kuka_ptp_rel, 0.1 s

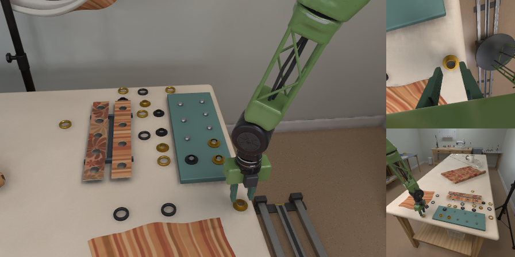R joints 3 31 135 0 14 57, 609 -27 29, 0 0 -100, -86 -50 0, 38. Torso joints 666. Base. Camera 539 633 784, 25 -74 -62, -94 -34 4

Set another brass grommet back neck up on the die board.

PTP_REL {A1 -0.02, A2 0.18, A3 0.10, A4 0.01, A5 -0.27, A6 0.01}
